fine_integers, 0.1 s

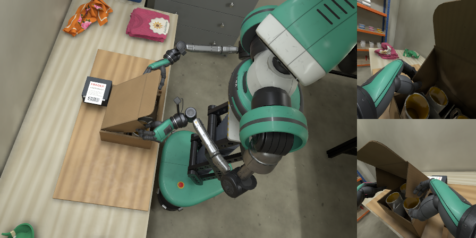R 381 -119 177, -4 82 -56, 97 17 18, 44, tips 15 17 125, 24 75 125, 6 77 125, -10 40 66, -21 39 59. L 402 106 174, 85 -8 -51, -22 -95 -21, 0, tips 17 -40 124, 24 -57 127, 6 -52 126, -10 -43 56, -22 -42 51. Base. Camera 394 569 1242, -12 -45 -88, -98 -11 19
38108,-11946,17725,-14210,-18645,-9442,4449,1511,1651,12455,2381,7494,12507,627,7705,12548,-967,4017,6585,-2121,3878,5939,40207,10572,17438,-26313,4612,-15075,0,1690,-4023,12422,2426,-5710,12676,624,-5201,12569,-1037,-4312,5605,-2206,-4181,5112,0,0,0

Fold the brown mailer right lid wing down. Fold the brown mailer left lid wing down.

38091,-11948,17771,-14205,-18657,-9427,4605,1509,1635,12408,2443,7855,12531,651,7733,12545,-956,4016,6549,-2097,3880,5948,39975,10312,17279,-26376,4776,-14969,37,1190,-5523,11822,2112,-4237,12117,616,-5125,12537,-1072,-4268,5554,-2168,-4176,5110,2,-13,0
